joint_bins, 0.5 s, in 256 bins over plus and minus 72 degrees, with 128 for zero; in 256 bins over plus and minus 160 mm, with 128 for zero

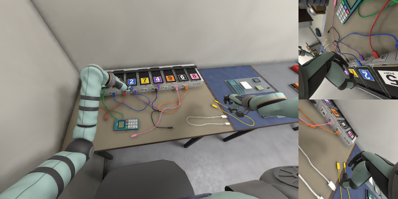R joints 32 115 -64 125 35 -29 88, 382 -474 859, 1 -11 -99, 100 -5 2, 14, tips 14 21 91, 14 58 92, 5 37 62. L joints 44 2 -2 94 74 -111 -94, 584 44 894, 80 -27 -53, 54 71 45, 12, tips 14 -22 91, 14 -57 92, 5 -37 62. Torso joints 219. Base. Head -9 46. Camera 151 -14 1332, 57 -10 -81, -15 -99 2

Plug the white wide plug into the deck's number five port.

125 124 116 117 102 137 150 47 128 128 128 128 128 128 128 128 128 128 128 128 128 128 128 128 40 128 128 128 128 128 128 128 128 128 128 128 128 128 128 128
